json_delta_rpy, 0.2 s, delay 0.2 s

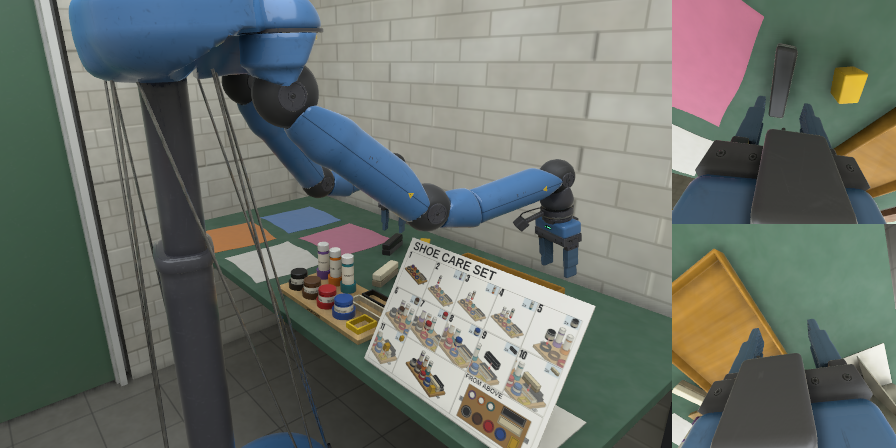R 713 -218 182, 17 0 -98, 0 -100 0, 64. L 577 403 89, 0 0 -100, 66 -75 0, 51. Base. Camera -115 -1063 680, 29 89 -33, 95 -32 -3

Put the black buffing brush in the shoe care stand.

{"left": {"position": {"x": 0.4, "y": 1.6, "z": -0.1}}}
